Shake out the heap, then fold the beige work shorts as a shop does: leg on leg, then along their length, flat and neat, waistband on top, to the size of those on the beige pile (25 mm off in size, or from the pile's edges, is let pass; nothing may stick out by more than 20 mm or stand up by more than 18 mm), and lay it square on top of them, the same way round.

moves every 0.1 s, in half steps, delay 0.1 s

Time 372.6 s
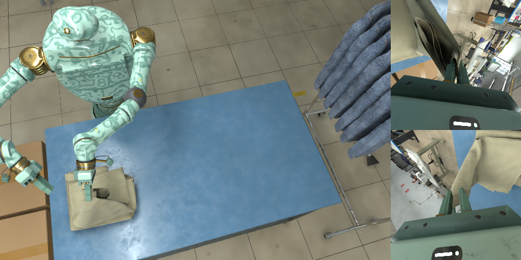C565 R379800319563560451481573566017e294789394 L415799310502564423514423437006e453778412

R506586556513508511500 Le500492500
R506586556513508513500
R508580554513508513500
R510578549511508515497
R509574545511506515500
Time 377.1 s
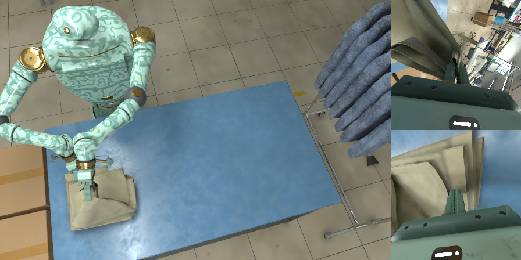C565 R387863352526589463476543587000e304806392 L415798310502563423514423437006e453778412

R502516496
hold
R502516496
hold
hold
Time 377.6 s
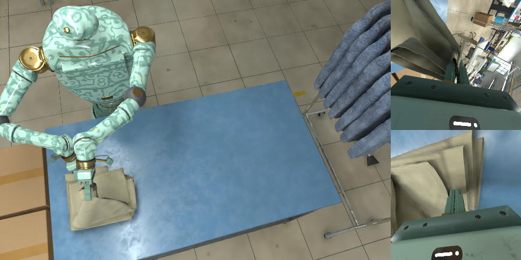C565 R387864352526589463476543587000e304806392 L415798310502563423514423437006e453778412

hold
hold
R500514500
R496512502
R495512508
R491514513
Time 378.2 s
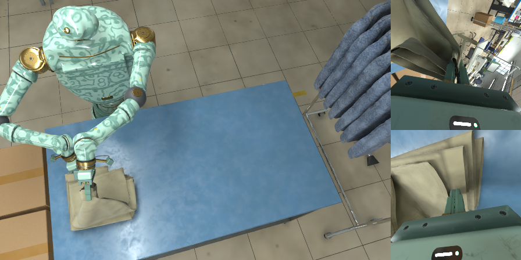C565 R387864352526589463476543587000e303806392 L415798310502563423514423437006e453778412

R487514517
R485514521
R485514521
R485514521
R487514517
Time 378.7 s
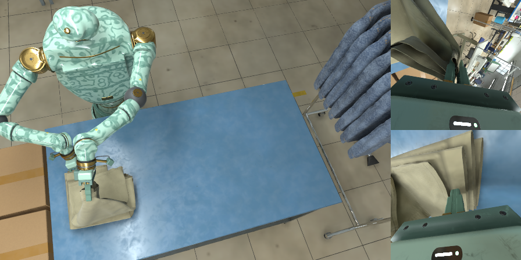C565 R386864354527588461476545586000e301807394 L415798310502563423514423437006e453778412

R489514515
hold
R493512511
R495502508
R494490506
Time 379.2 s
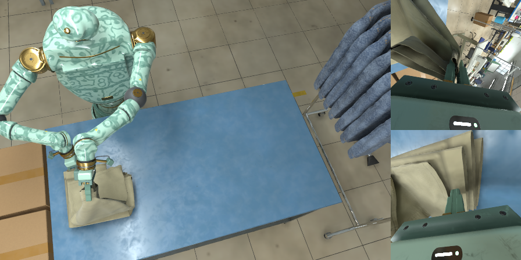C565 R385864355527588461476545586000e300806395 L415799310502563423514423437006e453778412

R500476500
R506466494
R506476496
hold
hold
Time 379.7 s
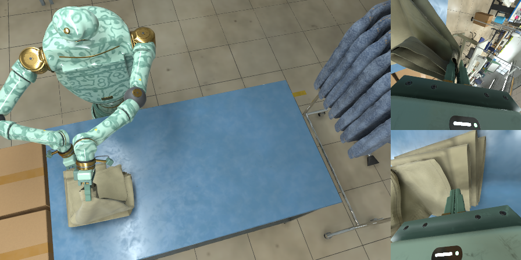C565 R385859355526589463476543587000e300804393 L415798310502563423514423437006e453778412

hold
hold
hold
hold
hold
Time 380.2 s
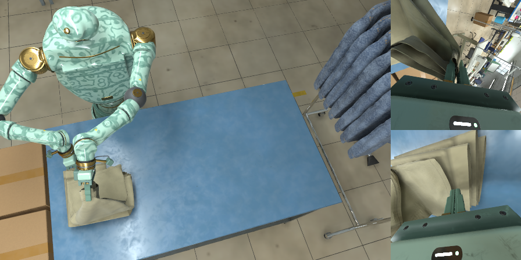C565 R385859355526589463476543587000e300804393 L415799310502563423514423437006e453778412

hold
hold
hold
hold
hold
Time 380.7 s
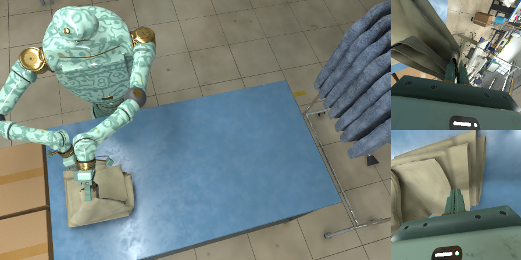C565 R385859355526589463476543587000e300804393 L415799310502564423514423437006e453778412

R518486497496496500500
R538474493492494501500
R551466488490492499500
R555466486488490499500e542488475
R561470482486490499500
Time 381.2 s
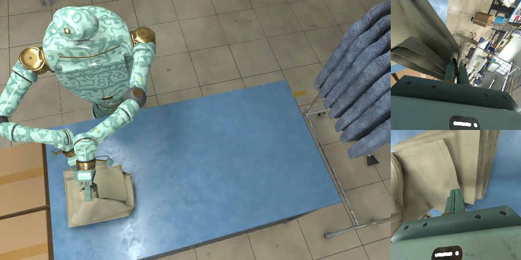C565 R393853353528587460472548583000e305804390 L415799310502564423514423437006e453778412

R567476477484490499500
R572486473486500495500
R574492471489510489500e565512481
R576500469493518484500e569500481
R578504464493522482500e573480479
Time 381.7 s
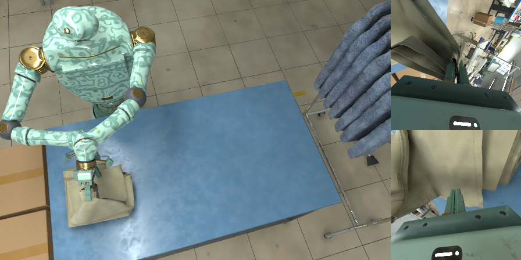C565 R411849346532581450475558577000e320804384 L415799310502564423514423437006e453778412

R575508461493522480500e573470479 L500498502
R567512455495522480500e569474485
R553514450495518484500e562490494
R542514449495514488500e554506500
R535518449e546516505
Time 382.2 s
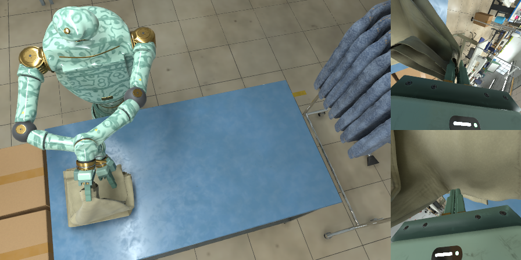C565 R429852334533573440498564577000e339799380 L415799310502564423514423437006e453778412

R529520450e545518507
R523520452e539516507
R517520457e535514508
R513512461e531510508
R509504463e528504506
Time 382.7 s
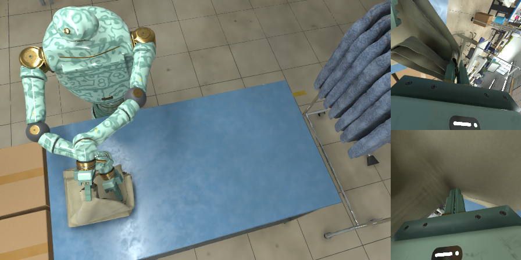C565 R436857322533572439500564577000e350802382 L415799310502564423514423437006e453778412

R510502465
R510500465
R510498465
R510498467
R510498469
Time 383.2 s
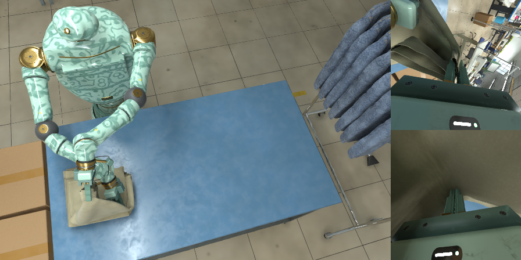C565 R438858312533572439501564577000e359803384 L415799310502564423514423437006e453778412

R510498473
R508498477
R505498484
hold
R500498498
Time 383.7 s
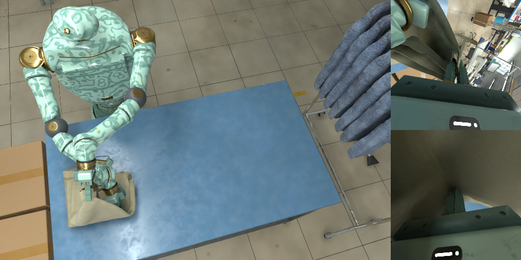C565 R440858306533572440501564577000e369803387 L415799310502564423514423437006e453778412

R500498500
hold
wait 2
R495488514
R488480529
R481480541500498500500
